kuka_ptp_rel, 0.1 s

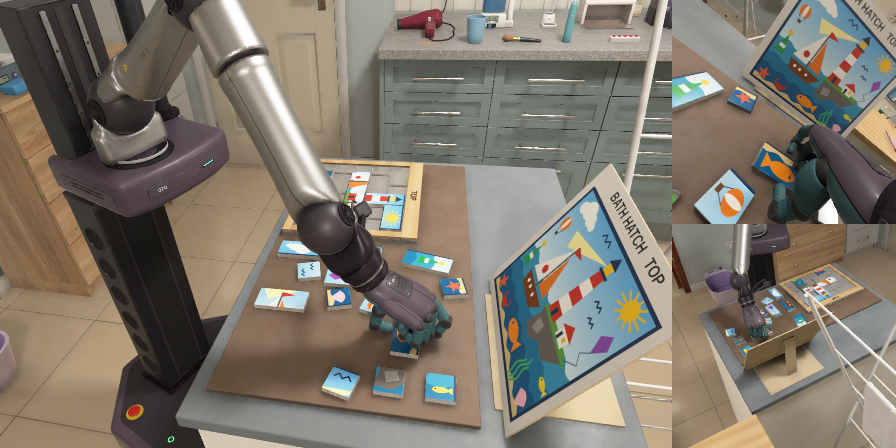R joints 1 55 -12 83 75 25 -90, 680 -25 10, 0 0 -100, 94 34 0, 28, tips 16 17 107, 16 76 107, 7 43 74, -10 40 66, -21 39 60. Torso joints 717. Camera 883 -477 579, -48 66 -58, 83 55 -5

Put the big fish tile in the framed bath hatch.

GRIP(21.5)
SET_index({index_x 0.3, index_y -1.1, index_z -0.1})
